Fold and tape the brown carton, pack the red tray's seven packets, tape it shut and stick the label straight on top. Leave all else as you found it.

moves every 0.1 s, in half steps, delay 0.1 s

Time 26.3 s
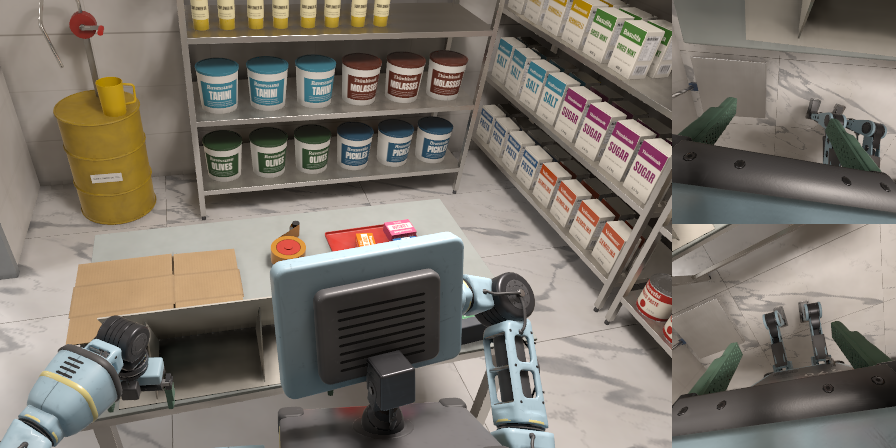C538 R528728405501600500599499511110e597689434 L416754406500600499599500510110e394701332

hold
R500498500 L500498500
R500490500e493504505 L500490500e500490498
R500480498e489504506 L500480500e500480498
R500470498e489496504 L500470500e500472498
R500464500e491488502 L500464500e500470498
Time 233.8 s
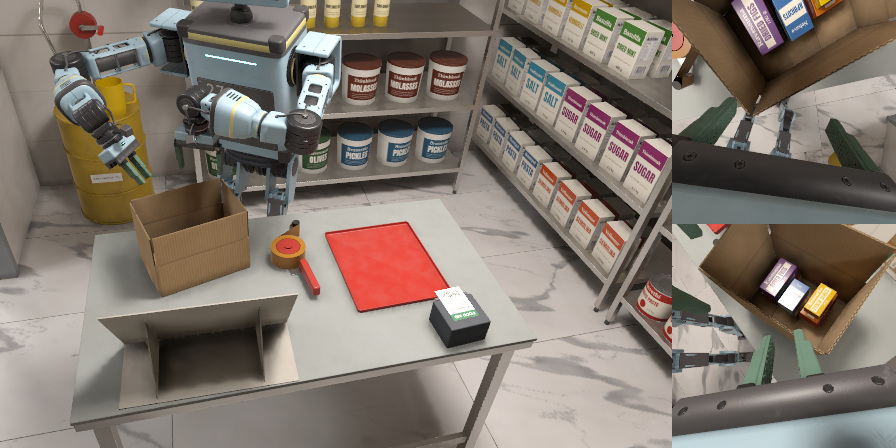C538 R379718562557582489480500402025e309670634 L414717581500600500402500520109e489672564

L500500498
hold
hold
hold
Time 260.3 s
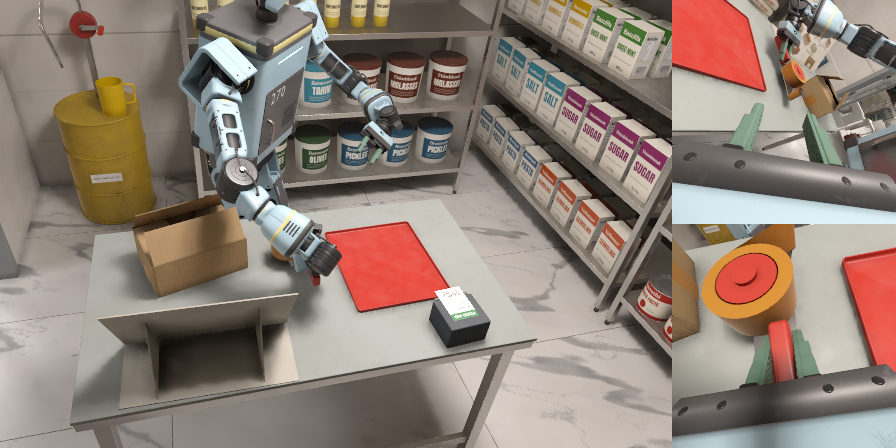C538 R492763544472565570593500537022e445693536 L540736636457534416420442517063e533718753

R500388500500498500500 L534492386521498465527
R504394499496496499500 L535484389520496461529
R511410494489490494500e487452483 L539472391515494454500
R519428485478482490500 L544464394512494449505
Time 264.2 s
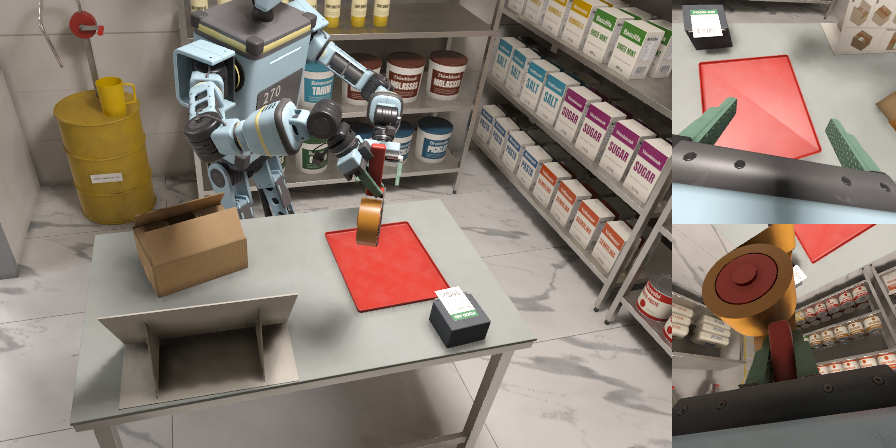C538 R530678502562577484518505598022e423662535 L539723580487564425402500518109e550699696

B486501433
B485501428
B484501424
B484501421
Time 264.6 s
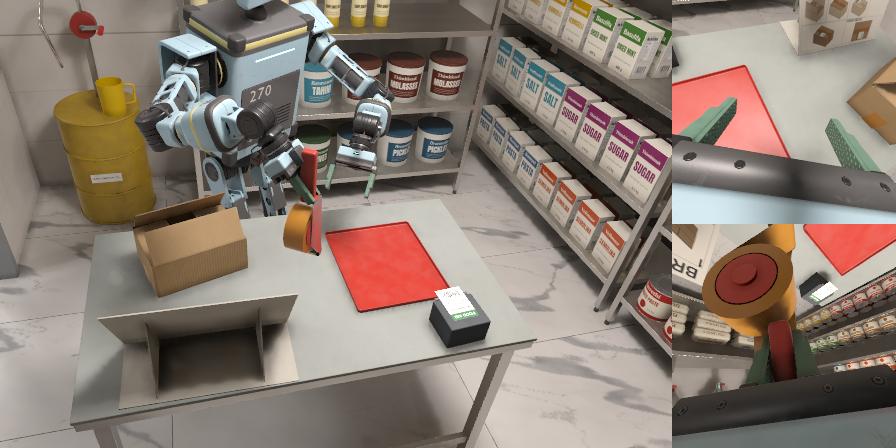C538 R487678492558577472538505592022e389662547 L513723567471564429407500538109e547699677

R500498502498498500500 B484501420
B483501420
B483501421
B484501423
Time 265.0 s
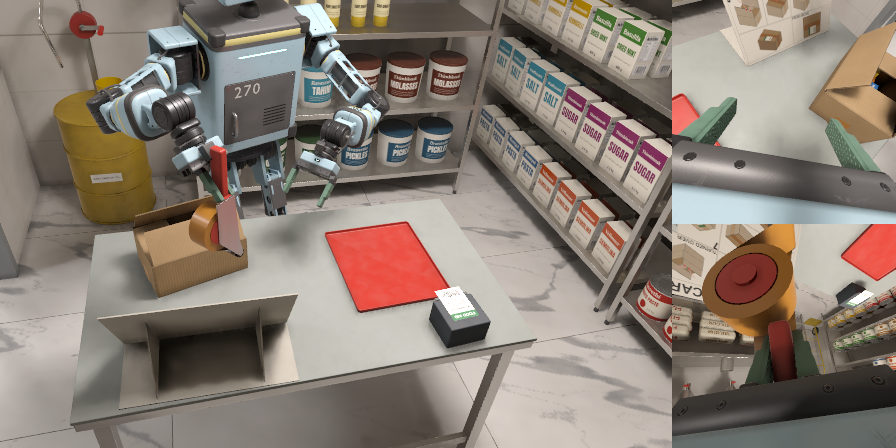C538 R437679491550576459559505581022e354662569 L480723558455564438419500559109e540699656

R500496502 B485501427
B486501432
B488501438
B489500445
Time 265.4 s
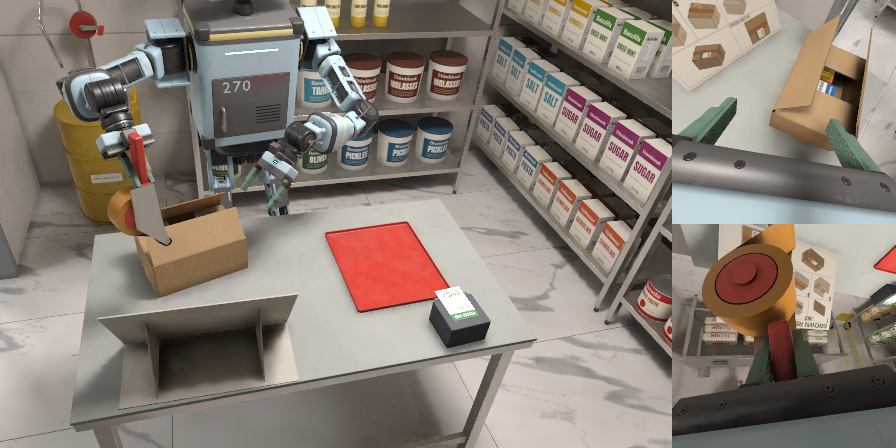C538 R393678501540576449575505566022e330662594 L449723557443564449434500575109e529699641

B490500452
L500500500 B492500461
B494500471
B496500480
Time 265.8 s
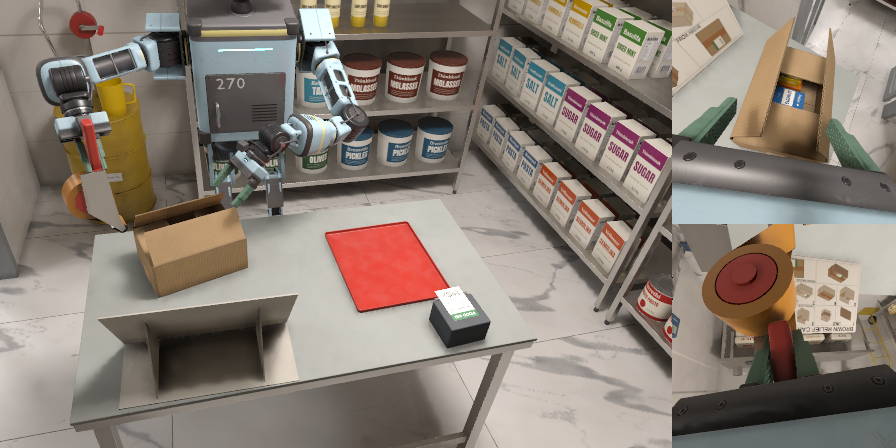C538 R366678513532576444583505555022e318662610 L430722560436564457445500583109e522699633

B498500490
hold
hold
R500540502
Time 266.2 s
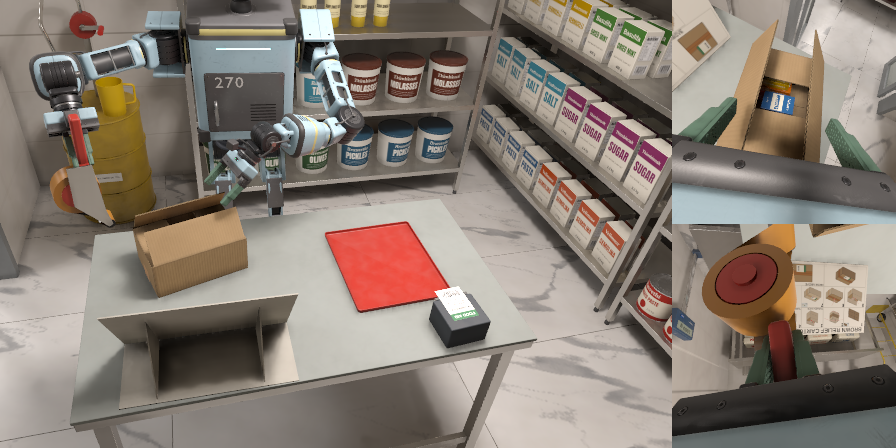C538 R362678515531576443585505553022e316662613 L427723560435564459447500585109e521699632

R498584502
R495606503500502500500
R495590503
R498554502
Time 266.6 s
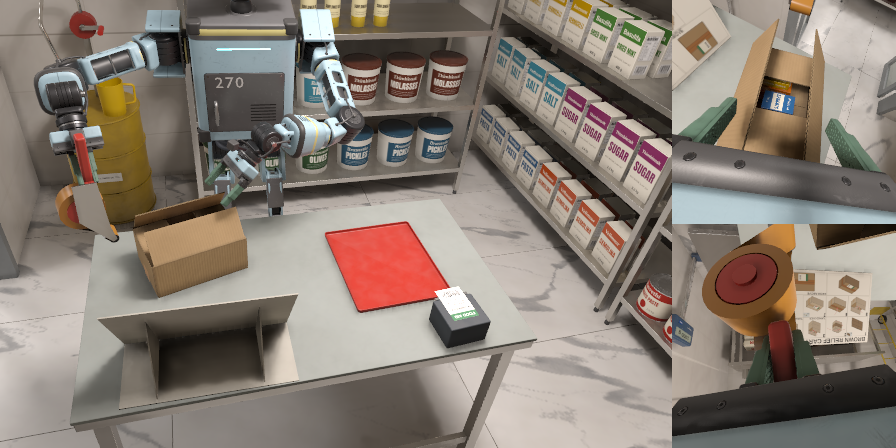C538 R361696515531576443585505553022e313670616 L427723560435564459447500585109e521699632

R502516502
hold
hold
hold
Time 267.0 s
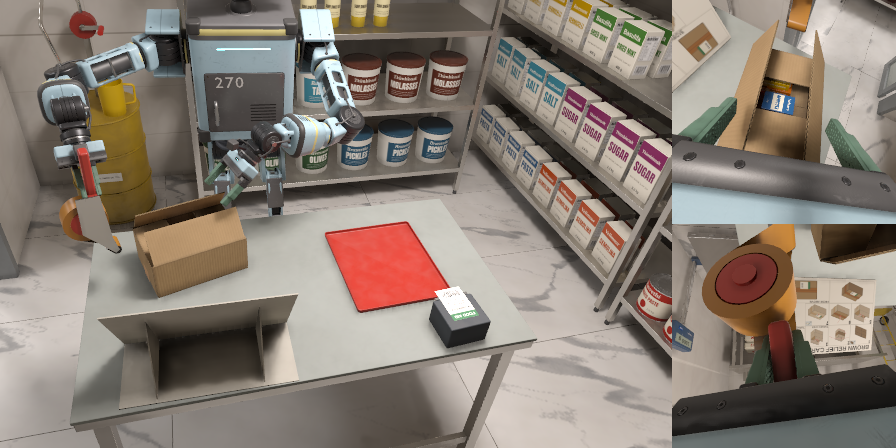C538 R362701515530576443585505553022e313671616 L427723560435564459447500585109e521699632

hold
R498496500
R498494502
hold
hold
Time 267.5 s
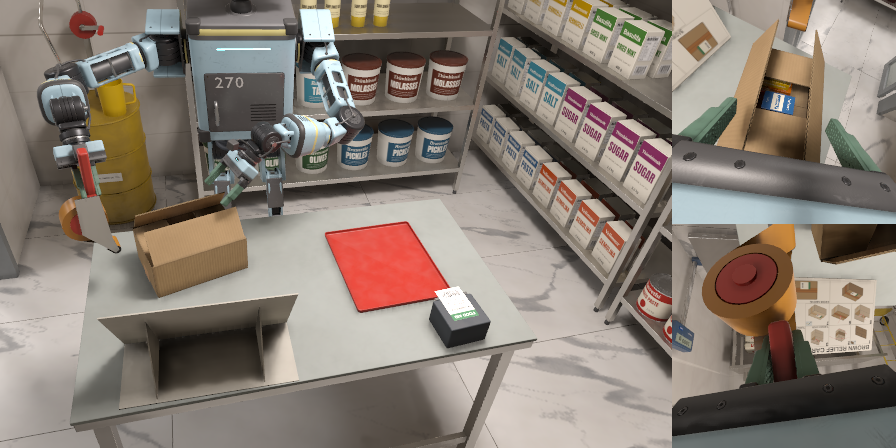C538 R361700515530576443585505553022e313671616 L427723560435564459447500585109e521699632

hold
R510514502 L476524485
R519532506 L454548473500502500471
R522552510 L459560478
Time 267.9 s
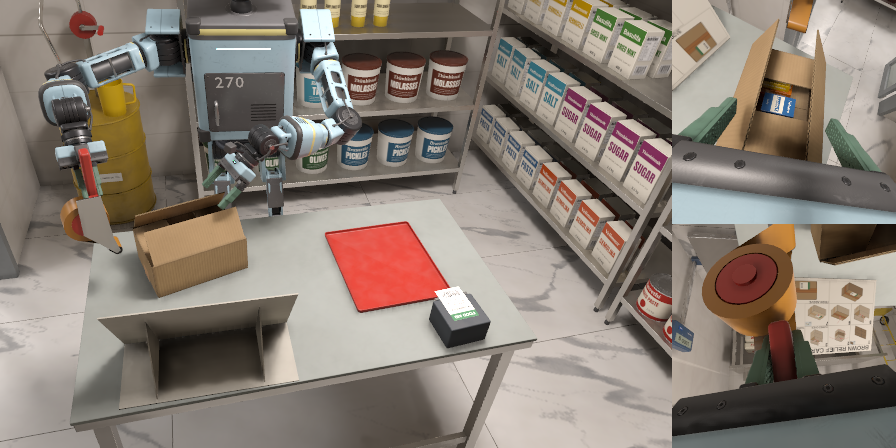C538 R363704516530576443585505553022e314672616 L422728557435564460447500585103e515701630

R524554515 L478558488500500500460
R529552520 L493562497500500500460
R531544520 L498568500500500500490
R524530515 L500566500500500500490
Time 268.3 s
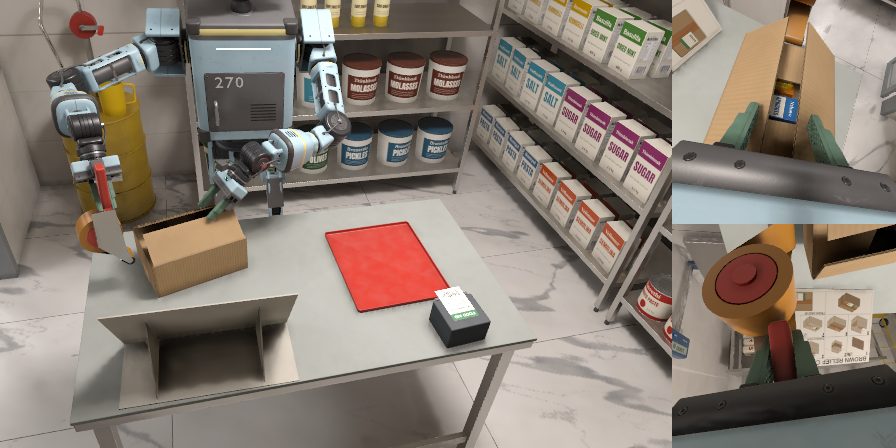C538 R369715520530576443585506553022e313676617 L419740556434564460447500585057e510706632

R518514512 L502558502500500498477
R516504511 L504548503
R516500511 L504538503
R519498510 L502526502
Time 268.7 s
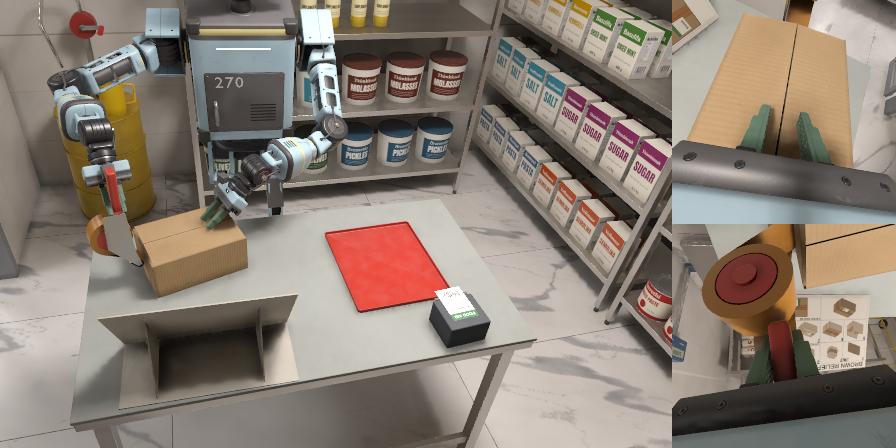C538 R373718522530576443585505552022e314677617 L419748555434563459447500585034e508709634

R519498510
R515498509
hold
hold
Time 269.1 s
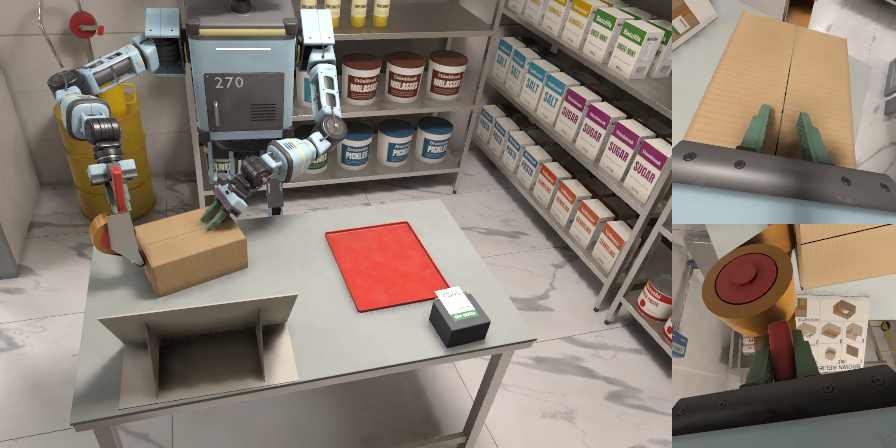C538 R374718523528576441585509552022e314677617 L418748555434563459447500585034e508709634

R507498503
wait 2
L504518501
R509494504
R509482504 L504520503
R509466504
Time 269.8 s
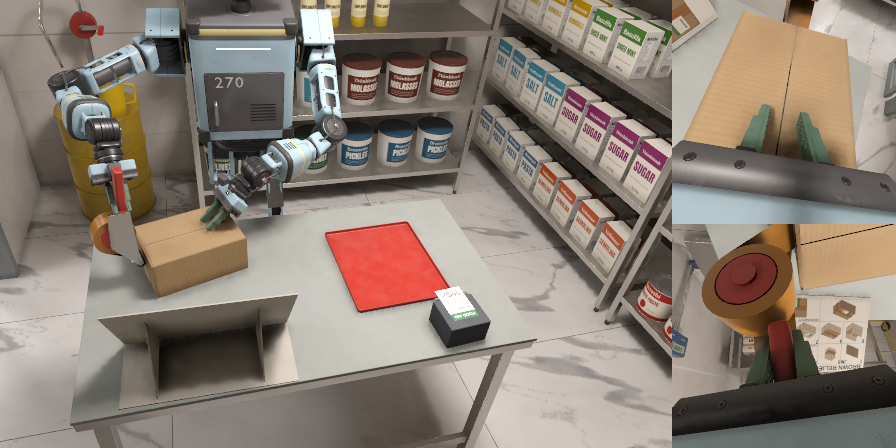C538 R375717523528576441585510552022e314677617 L418748555434563459447500585034e508709634

R509458504
R507460503e498480498
R507460503
R509460506
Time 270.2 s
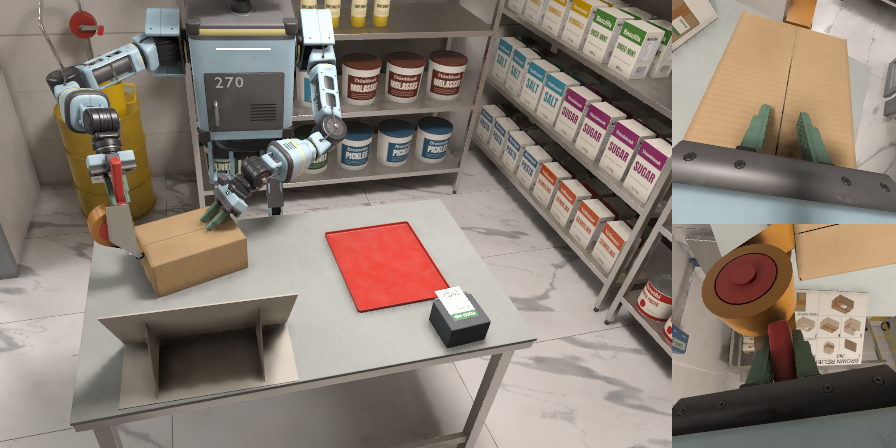C538 R375709523528576441585509552022e313673617 L418748555434563459447500585034e508709634

R515470509503500494500
R513480507500500500500
R515488507497500504500
R517494509497500506500
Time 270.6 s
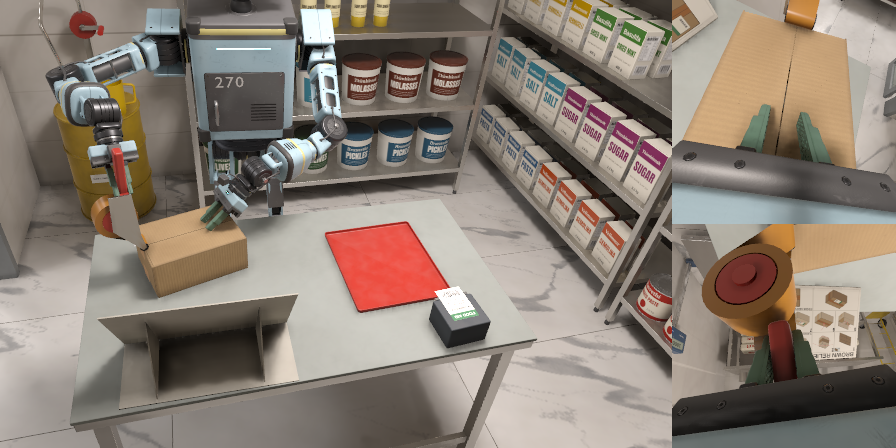C538 R378704525528576442585508552022e314672616 L418748555434562459447500585034e508709634

R520502512497500507500
R522502512495500507500
R522502512495500505500
R522502512497500506500
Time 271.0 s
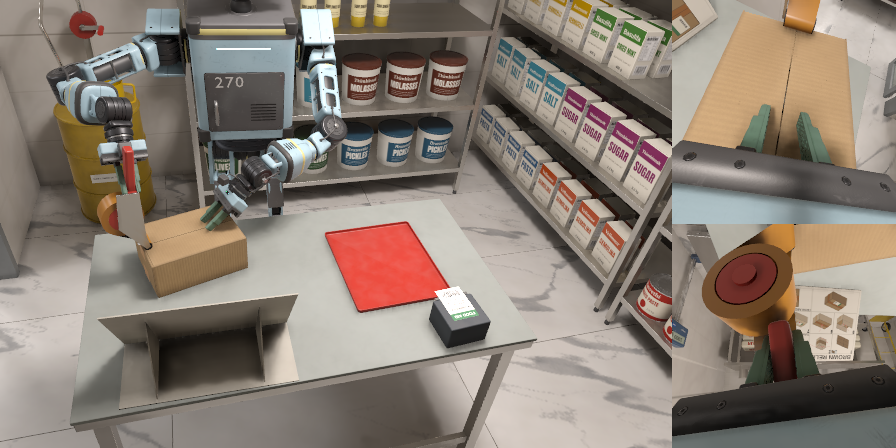C538 R382705528525576439584514552022e315673615 L418748555434563459447500585034e508709634

R522504514497500506500
R522504512497500506500
R513504507
R506504501
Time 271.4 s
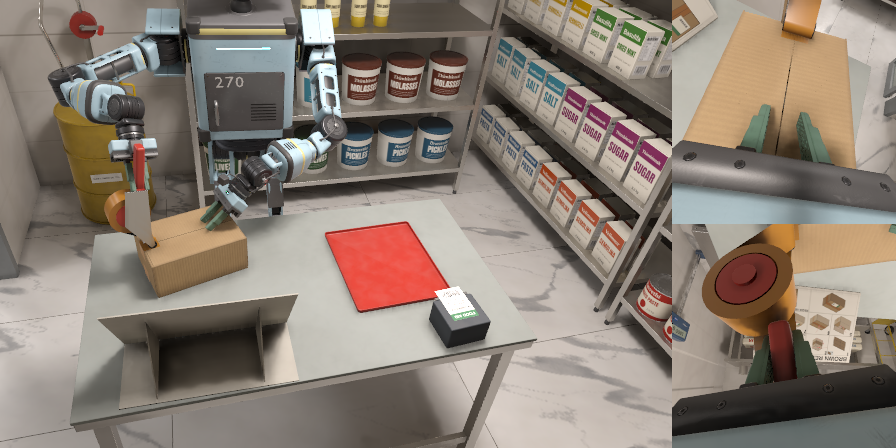C538 R387705531522575438584518552022e316673614 L418748555434563459447500585034e507709634

hold
hold
R515506507
R529508518500500502500
R546508527499500504500
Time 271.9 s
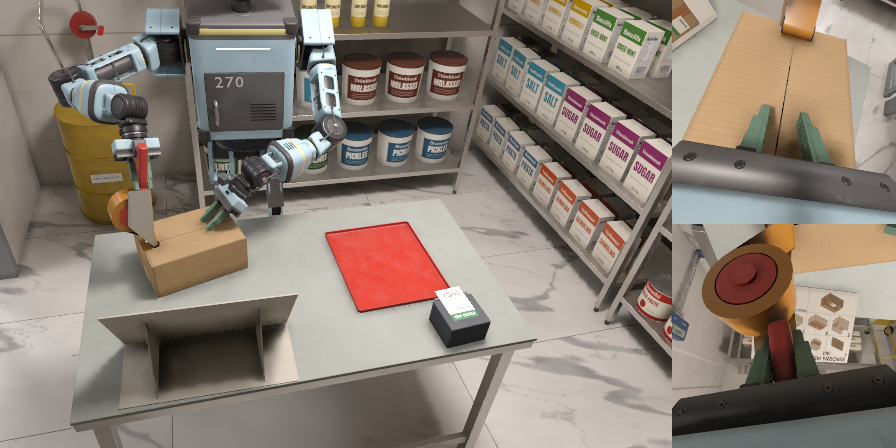C538 R390705532521575437584519551022e317673613 L418748555434563459447500585034e507709634

R553508530497500506500
R559508533497500506500 L504516503
R558508535497500506500e531502477 L503508507
R560510536497498506500e535502476 L502492513503498496500
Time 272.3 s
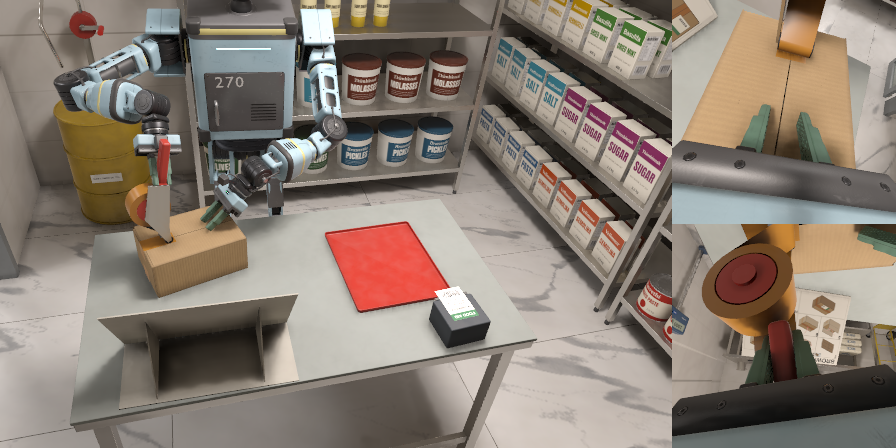C538 R401705540517574435582526550022e323674609 L419748556434563459447500585034e508709634

R558510535497500506500e539506477 L498478522500492498497
R560510536499500504500e543508478 L489474535496482501500
R560510538499500504500e545508478 L481484549493470503500
R558512537497500506500e549508477 L478492553493462503500
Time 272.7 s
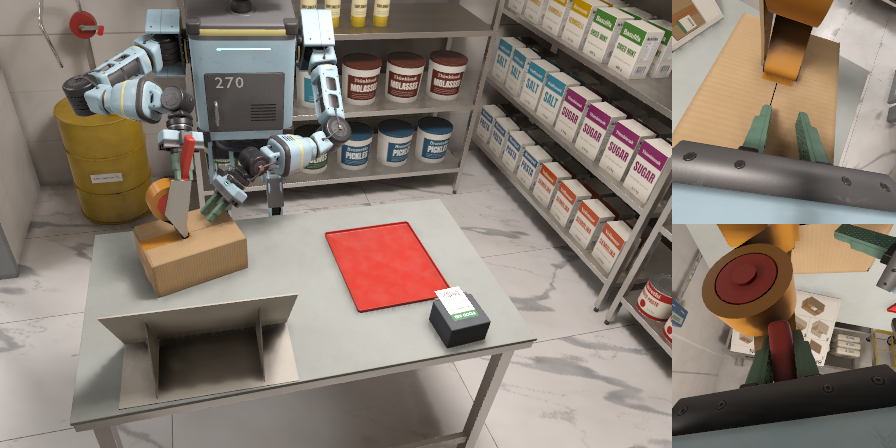C538 R414705547513573433581532550022e333675603 L417744564440562450437501577031e511714638

R558512537497500506500e551508477 L479492547491458504500
R558512535497500506500e555508480 L484500530489452506500
R560514536497500506500e558508482 L490504512488448508500
R560514536497500506500e560508483 L491508504488444508500
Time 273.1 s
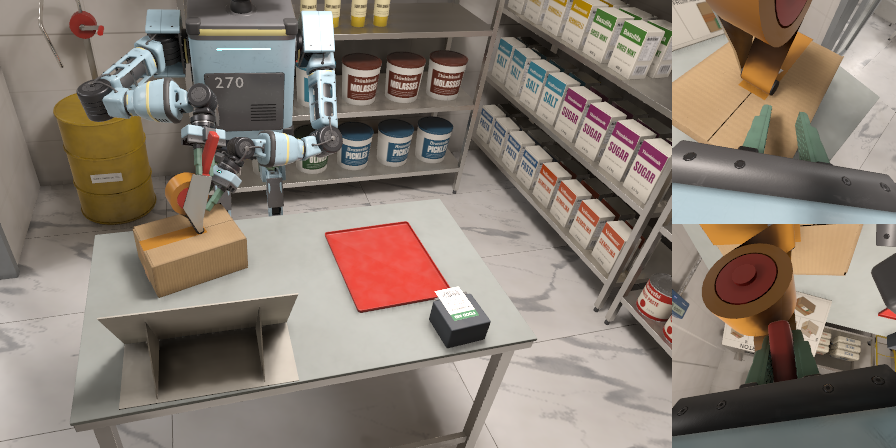C538 R426705555508570429578539548022e345675599 L413743571458555428414502551031e501727649

R558516537499500506500e562508483 L493512503489444506500
R558516537499500504500e564500485 L495514503489448504500
R560516538499498504500e565480488 L496514499489456504500
R560518536499498504500e567464488 L498520500493474503500
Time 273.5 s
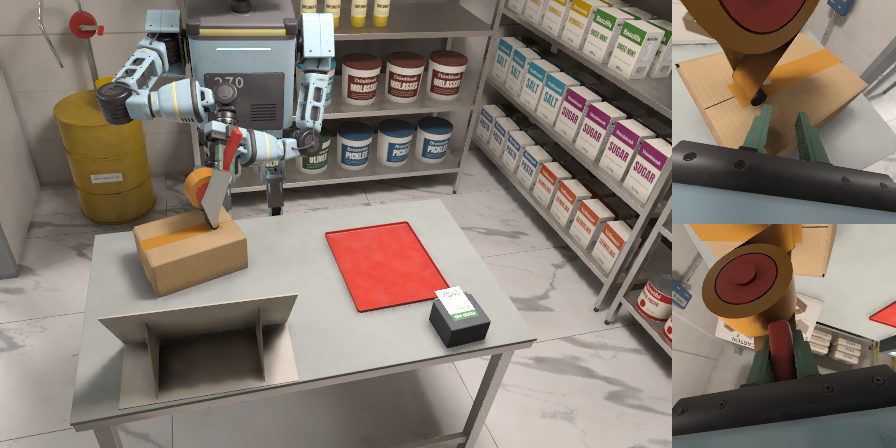C538 R438706563504567426575547546022e360673595 L412745571487548413401500515031e484733659

R558520535499500506500e573458491 L500524500498490500500
R560520538499500506500e578458496 L502526500
R560520538499500504500e577458502 L500524500
R553518532499500504500e574464506 L502528500
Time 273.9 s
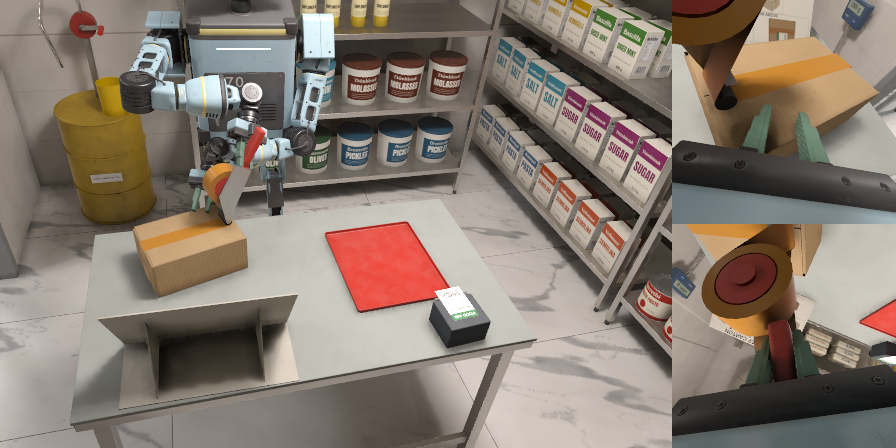C538 R450708570498563423571556544022e377662594 L412747571490545411401499511031e482733660

R549516530499500504500e570470509
R546518527497500507500e571476513
R541514522490500512500e578472521
R538514523488500518500e582472530
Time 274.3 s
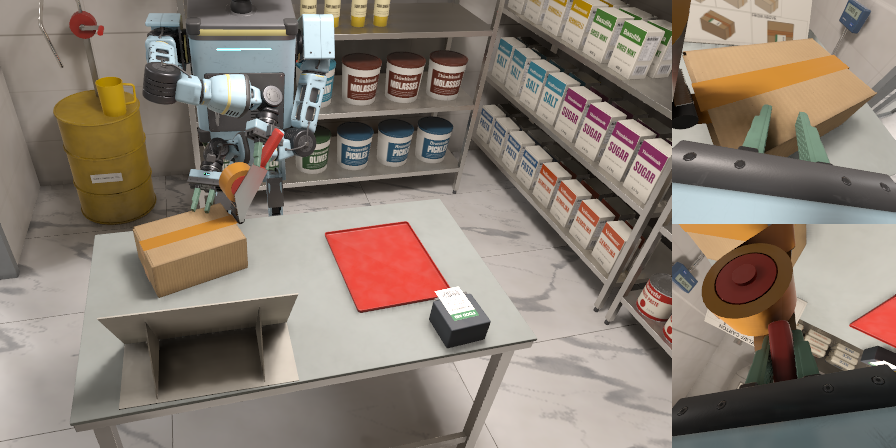C538 R460711576494560420567561541022e393656597 L412747571490544411401499511031e482734660

R536520523488500520500e581482534
R529530518488500518500e570500529
R520540512491500517500
R502528500493500513500
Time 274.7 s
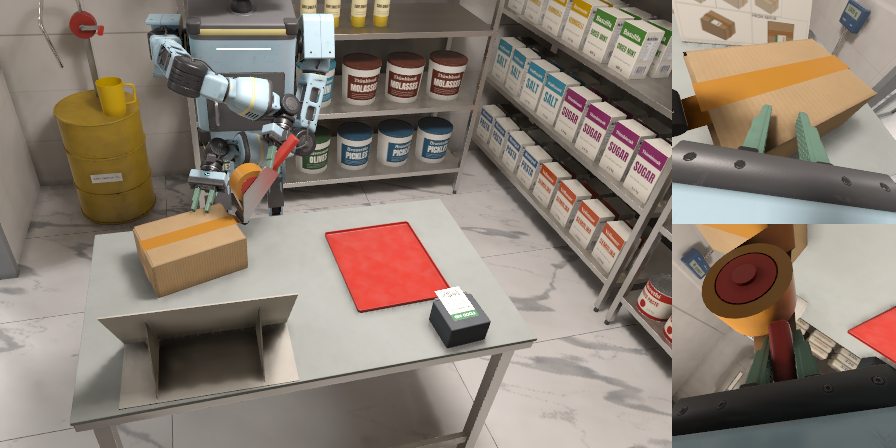C538 R467718580486553416559573536022e408656603 L412747571490544411401499511031e482734660

R488512490
R477504483497500504500
R475502483
R484498489
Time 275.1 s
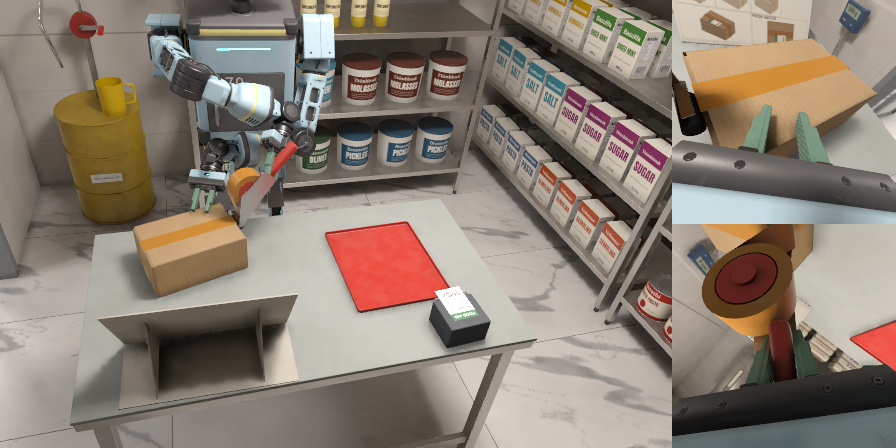C538 R464720578486552416558574536022e406657602 L412747571490544411401499511031e482734660

hold
hold
hold
R493506495
R491516492
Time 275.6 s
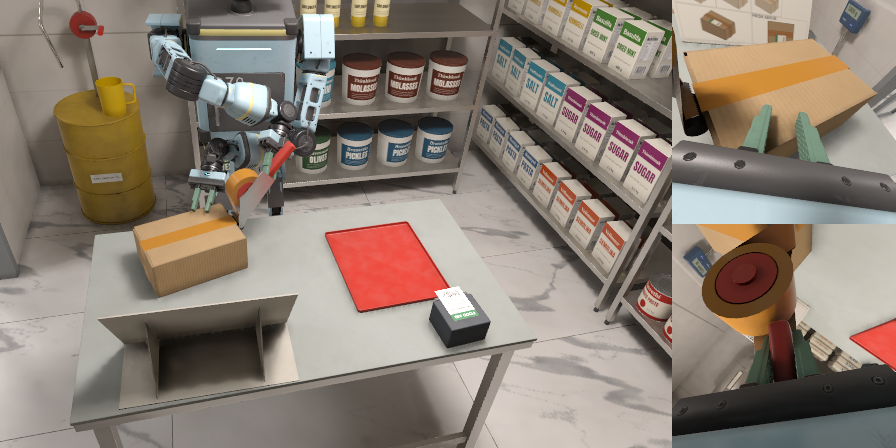C538 R463720578487553416558573536022e405657601 L412747571490544411401499511031e482734660

R491524492
R491528492 L504528499
R491532492
R488528490497502507500
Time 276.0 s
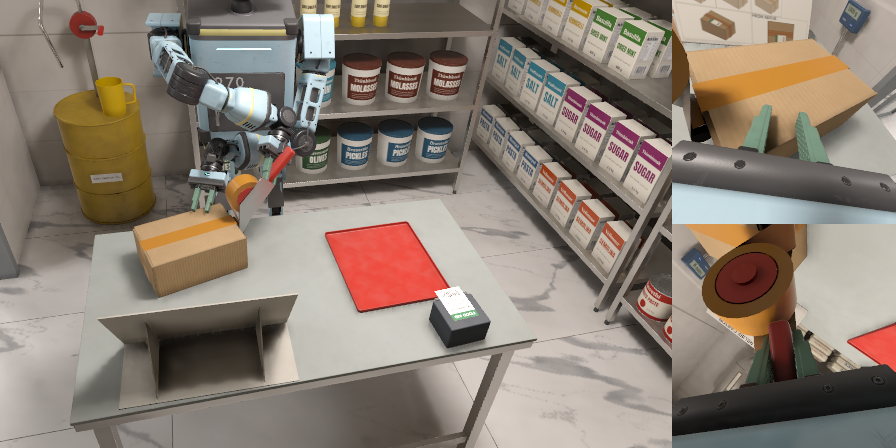C538 R463726578487553416559572536022e406661602 L412747571490544411401499511031e482734660

R480508486502502498500
R469484480506500489500
R466474475509500485500
R466476475509502485500
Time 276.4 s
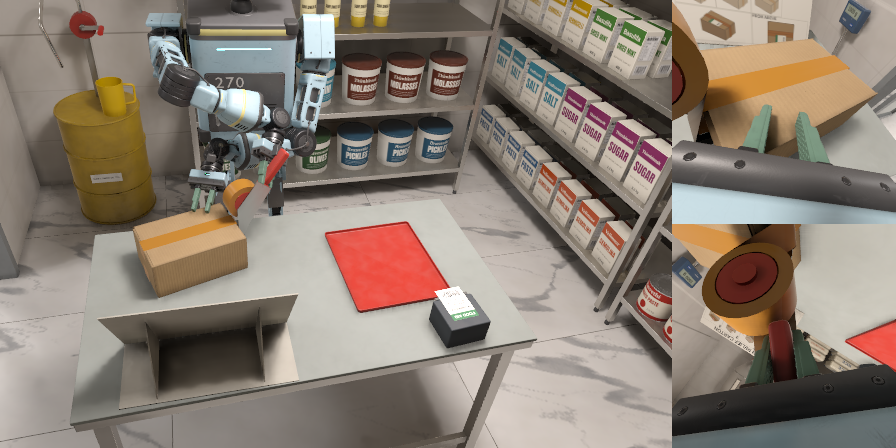C538 R459725575494560420566562542022e396659598 L412747571490544411401499511031e482734660

R470476478509502485500
R473476481507502485500
R482472486509502483500
R491472492512500482500
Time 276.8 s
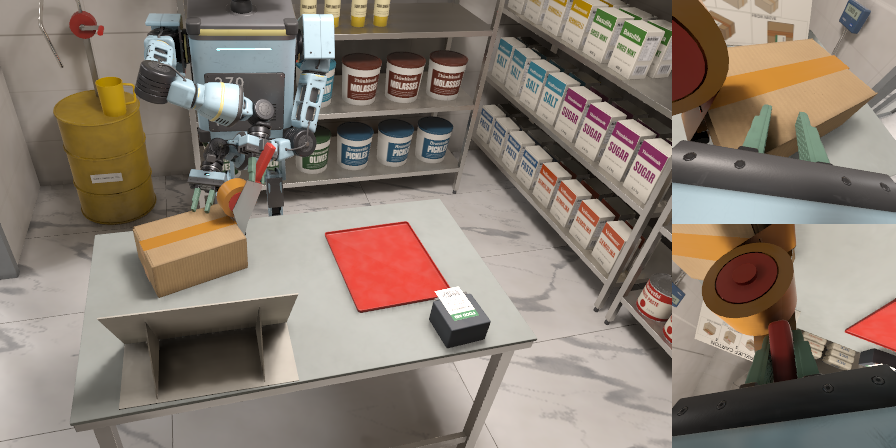C538 R454721572503568426575547546022e382656595 L412747571490544411401499511031e482734660

R500482498507500487500
hold
R500498498
hold
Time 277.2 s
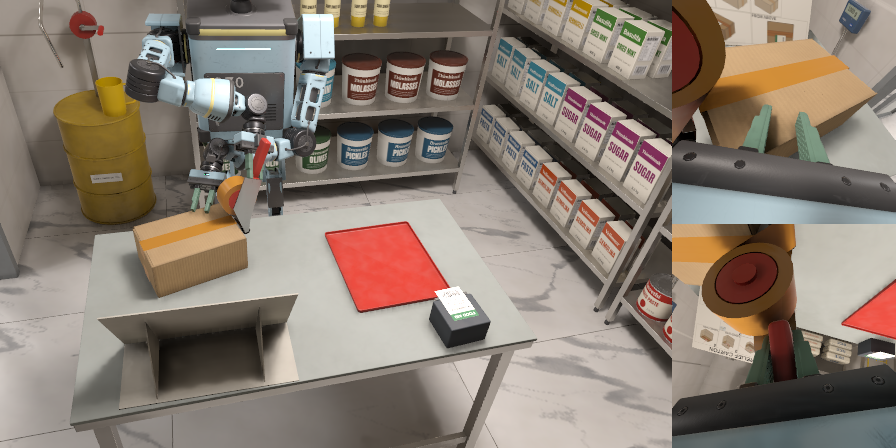C538 R454719572507570428578541548022e379656594 L412747571490544411401499511031e482734660

hold
hold
R499500496
R499502496
hold
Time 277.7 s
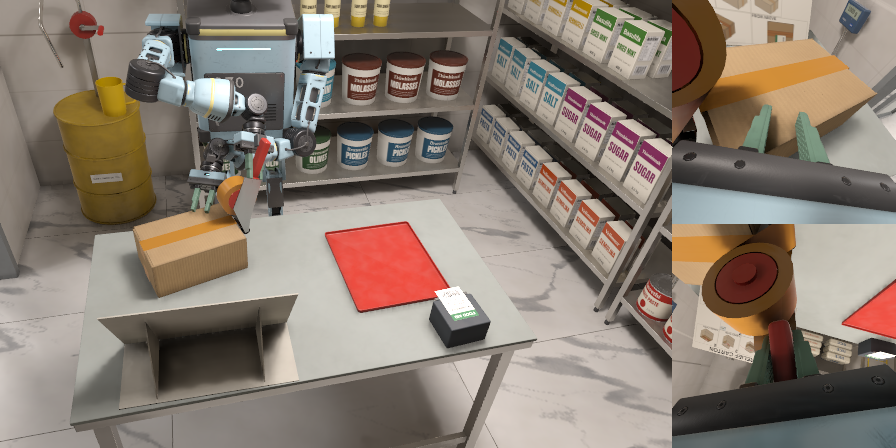C538 R454719572507569428578541548022e379656594 L412747571490544411401499511031e482734660

hold
hold
R506456503502500498500e497470504 L504492501
R513412507505500497500e493446507 L504460501
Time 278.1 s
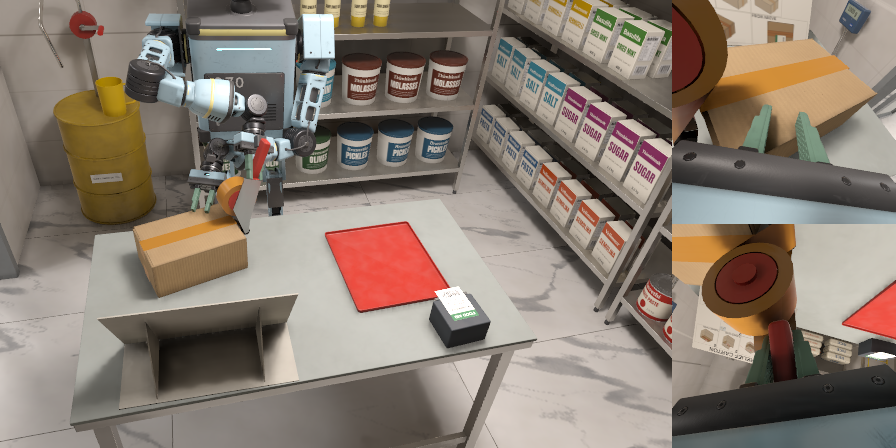C538 R454716572508570429578540548022e378654594 L412747571490546412401499511031e482734660

R515392507503500494500e490438508 L501454496
R509404504505504495500e490450508
R488432475510516500500e491468504
R466456441517528505500e491480504 L500500500
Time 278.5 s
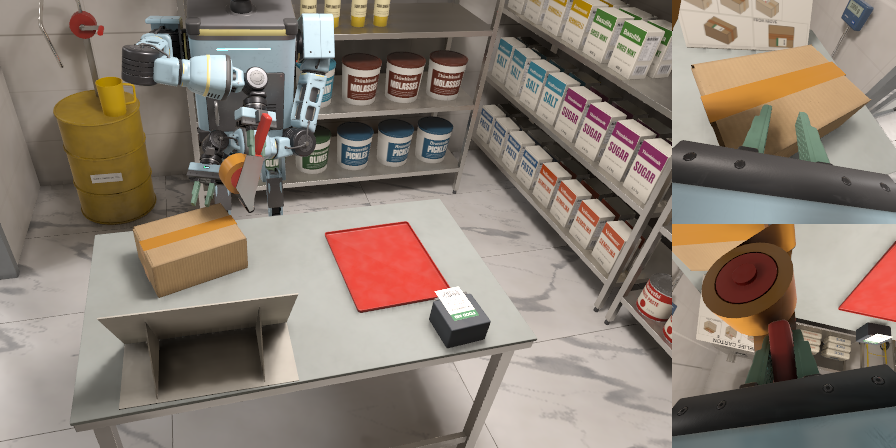C538 R455696571506574433582535546022e376643596 L412741571490547412401500511031e482733658

R447488413523538508500e494498501
R438496399521542510500e498504500
R434504396521540508500e505512497
R433504400519536506500e509512498
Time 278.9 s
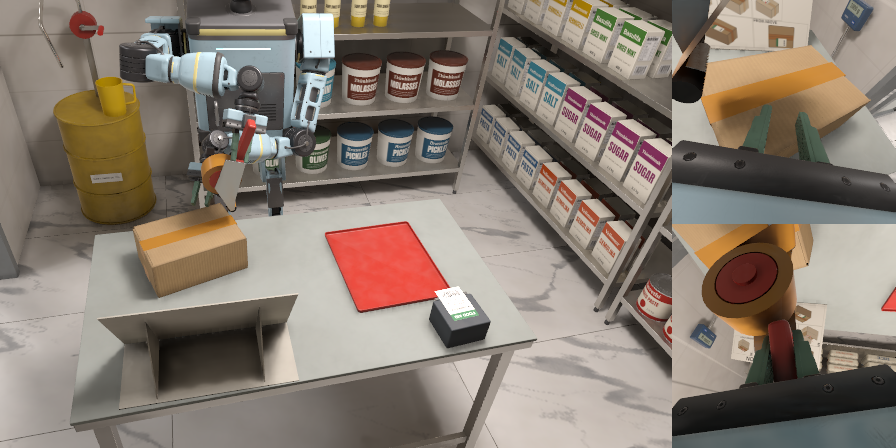C538 R442694550484584448591533526022e376644596 L412741571491547412401500511031e482733658

R426500419515532505500
R413502443514530503500
R393502474516528501500
R380502498516526499500
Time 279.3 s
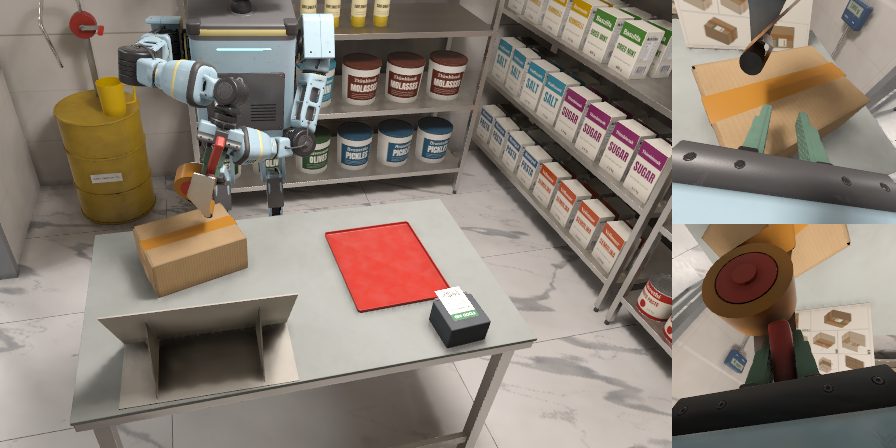C538 R423695537473589464594532508022e371646595 L413741571490547412401500511031e482733658

R376500511517524497500
R379502516517522495500
R386512523518522491500
R394526535521522488500
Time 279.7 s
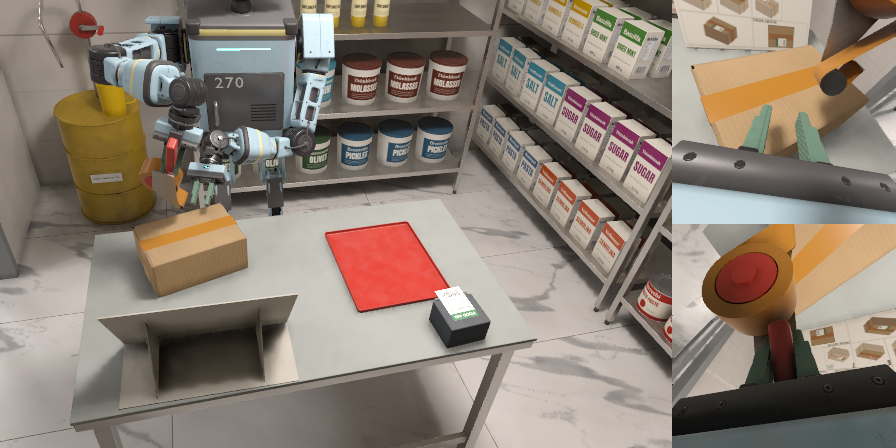C538 R397696541473594481596527495022e350648597 L412741571490547412401500511031e482733658

R405542551523522484500
R414554565526522482500
R419562572528522481500e409534542
R423564573531522477500e414534547
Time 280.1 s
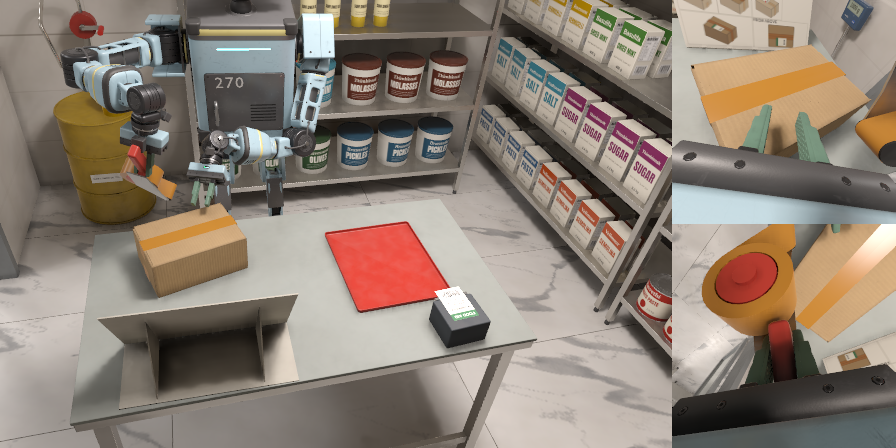C538 R377707554485599501597515482022e328655605 L412741571490547412401500511031e482733658

R425564575535524476500e419538552
R425564575537524474500e427540553
R427560574540526473500e435536555
R427560574544528472500e445534555
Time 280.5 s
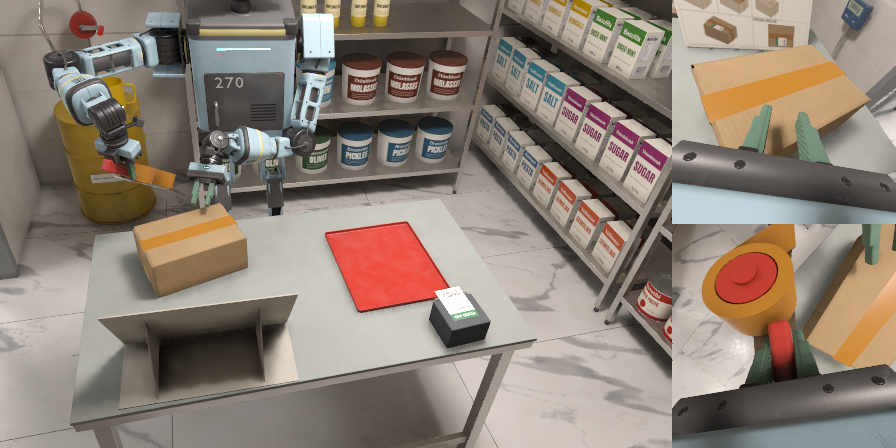C538 R361721571508596528594503465022e311663617 L412741571490547412401500511031e482733658

R429558572548530472500e456532549
R432552569548530470500
R434552569550530471500
R440544560546530472500
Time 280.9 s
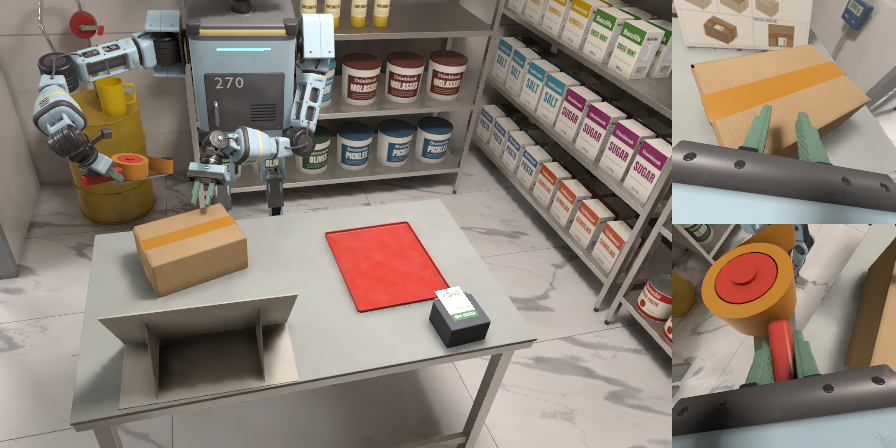C538 R346733586537576554583499444022e303670627 L412741571490547412401500511031e482733658

R463526536530518483500
R487508514511506494500
hold
hold
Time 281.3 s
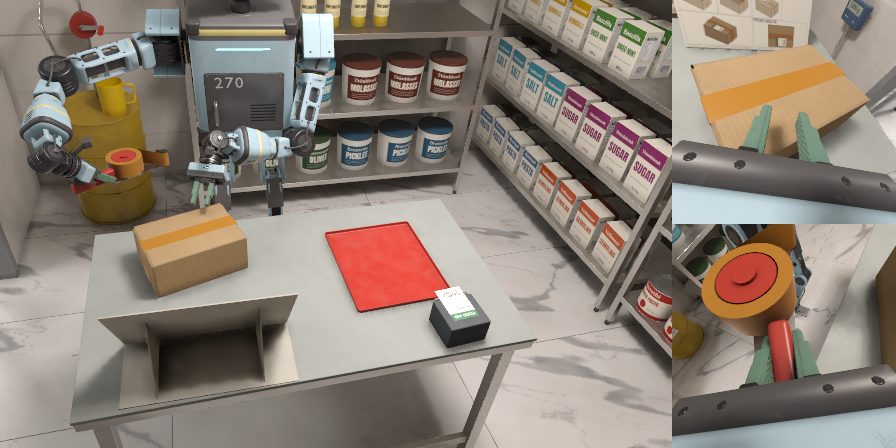C538 R341737591548566559578500437022e302672629 L412741571490547412401500511031e482733658

hold
Le511492486
L500500500e519484473
Le520482469
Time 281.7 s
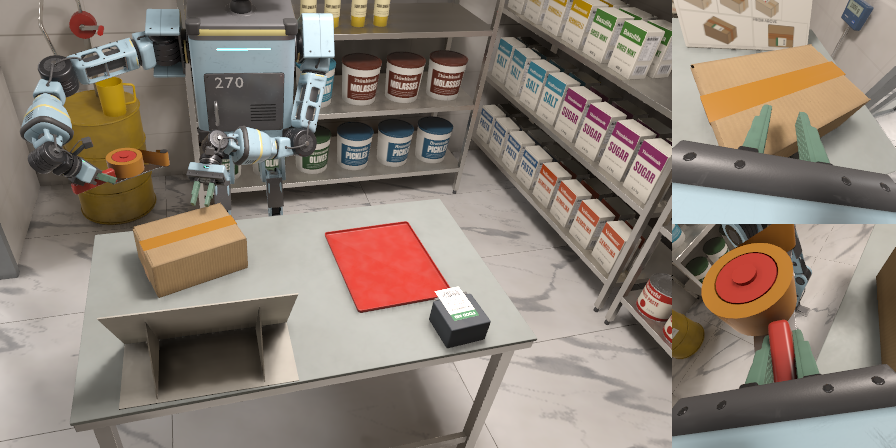C538 R341737591547566559578500437022e302672629 L412741571490547412401500511031e484731655

hold
R500498500 L500500500
L500498500
hold
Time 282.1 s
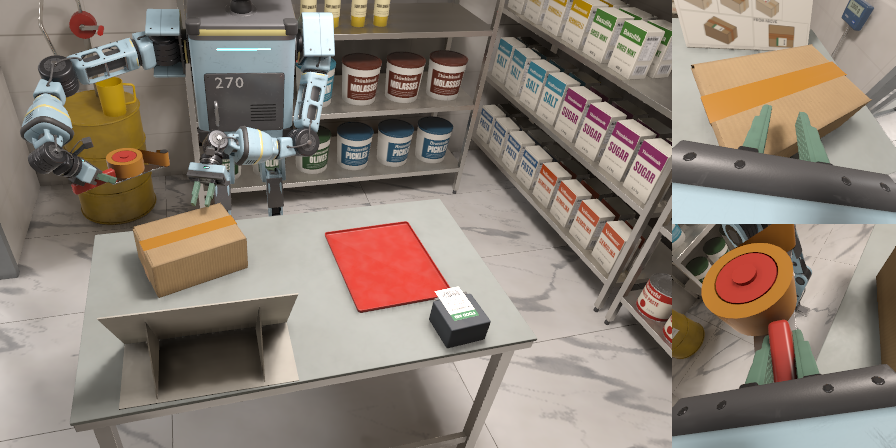C538 R341737591547566559578500437022e302672629 L412741571490547412401500511031e485730653

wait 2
B501500505
B502500513
B504500523
B506500532
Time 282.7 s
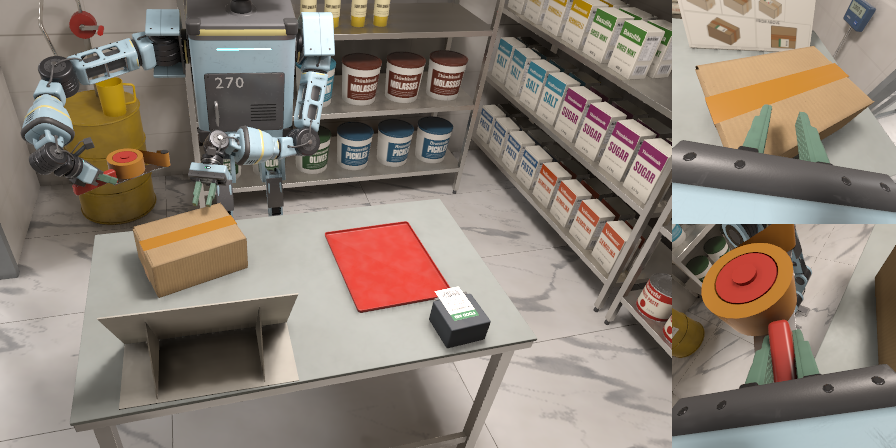C538 R344737589546566560580500439022e305672624 L415741570493547412400500508031e487730654

R502498498504500499500 B508499540
B509499548
R500498500 B511500556
R500498500502500498500 B512500561
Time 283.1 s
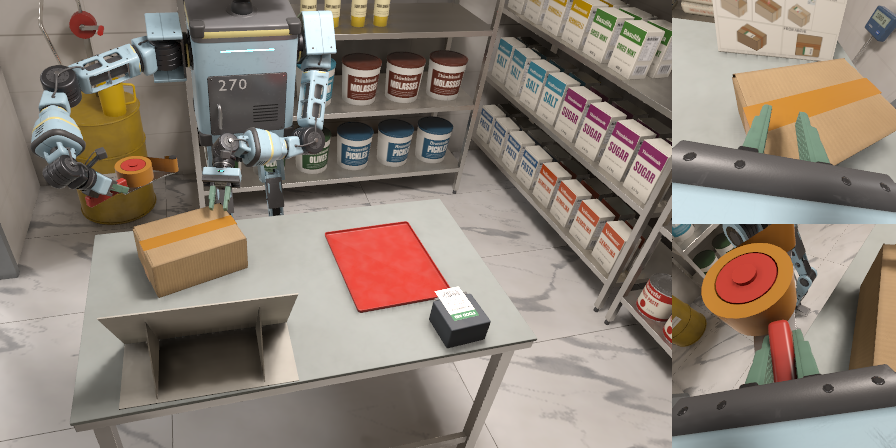C538 R359737574538565566587500450022e317673602 L432741565504547412400500495031e492730659

B513500567
B514500572
B514500576
B515500579
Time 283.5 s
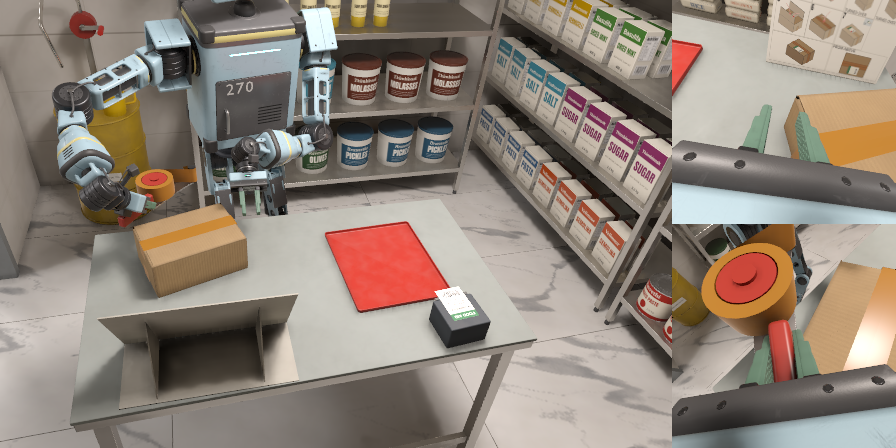C538 R386737556523565573595500470022e340673574 L460741563522547415403500475031e499730667

B515500581
B515499581
B515499581
B515500580
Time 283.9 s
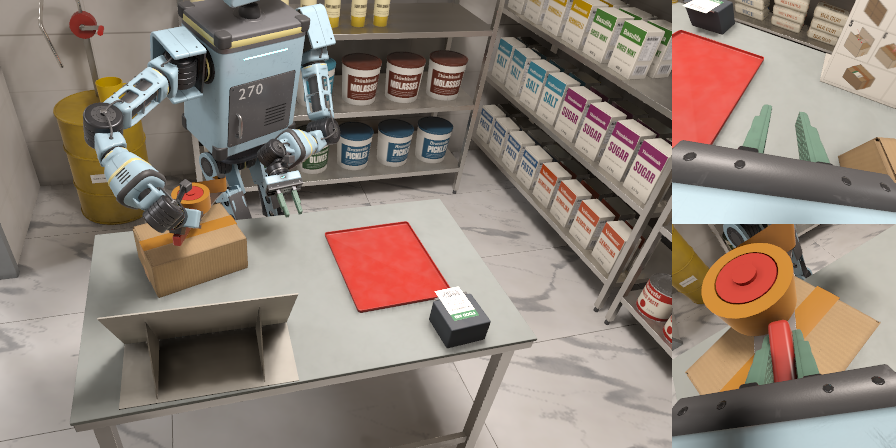C538 R422737543505565576600500494022e373673549 L492741567542547423412500452031e505730678

B515500577
R500496502 B514500574
B513500570
B512500565
